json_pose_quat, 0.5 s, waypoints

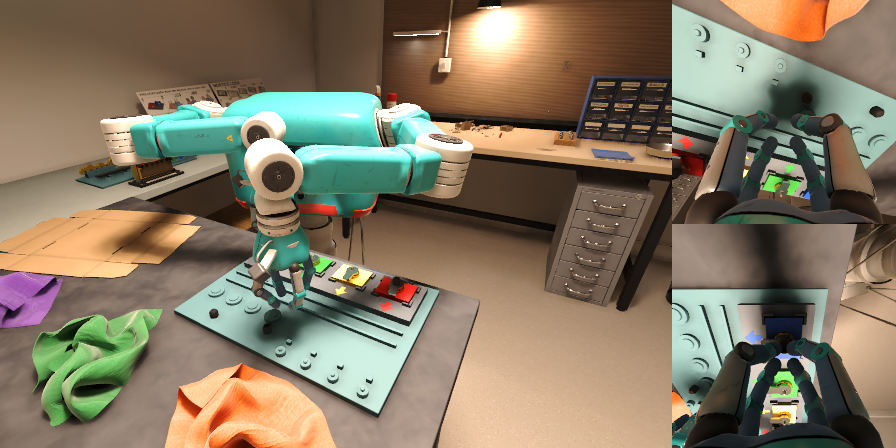R 369 40 874, 0 0 -100, -47 88 0, 14, tips 0 -13 123, 13 0 123, 0 14 123, -14 0 123. L 551 132 869, -1 0 -100, 75 -66 0, 25, tips 0 20 123, 19 0 123, 0 -19 123, -19 0 123. Base. Camera 955 319 1221, -86 -22 -46, -23 97 -3
{"right": {"position": [0.369, 0.040, 0.874], "rotation": [0.001, 0.241, -0.971, -0.001], "gripper": 0.014, "thumb": [0.000, -0.013, 0.123], "index": [0.013, 0.000, 0.123], "middle": [0.000, 0.014, 0.123], "ring": [-0.014, 0.000, 0.123]}, "left": {"position": [0.551, 0.132, 0.869], "rotation": [0.001, 0.911, 0.413, -0.004], "gripper": 0.025, "thumb": [0.000, 0.020, 0.123], "index": [0.019, 0.000, 0.123], "middle": [0.000, -0.019, 0.123], "ring": [-0.019, 0.000, 0.123]}, "base": [0.000, 0.000, 0.000]}

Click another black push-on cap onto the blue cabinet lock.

{"right": {"position": [0.368, 0.040, 0.872], "gripper": 0.000, "thumb": [0.000, -0.004, 0.123], "index": [0.004, 0.000, 0.123], "middle": [0.000, 0.004, 0.123], "ring": [-0.005, 0.000, 0.123]}, "left": {"position": [0.571, 0.100, 0.840], "rotation": [0.004, 0.896, 0.445, -0.002], "gripper": 0.023, "thumb": [0.000, 0.018, 0.123], "index": [0.020, 0.000, 0.123]}}
